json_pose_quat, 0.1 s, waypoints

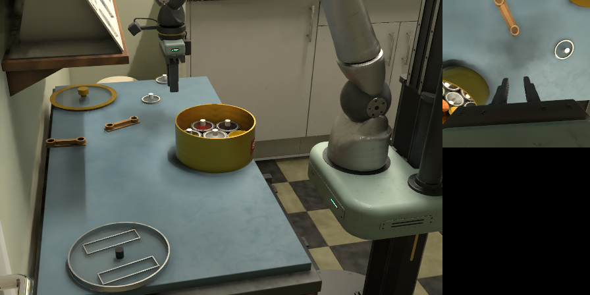R 468 -185 937, 0 1 -100, 1 -100 -1, 30. Base. Camera 638 1080 1452, -20 -86 -48, -98 22 2
{"arm": {"position": [0.468, -0.185, 0.937], "rotation": [0.004, -1.000, -0.004, 0.001], "gripper": 0.030}, "base": [0.000, 0.000, 0.000]}

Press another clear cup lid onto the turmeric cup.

{"arm": {"position": [0.506, -0.301, 0.899], "rotation": [-0.001, -1.000, -0.003, 0.001]}, "base": [0.000, 0.001, 0.000]}
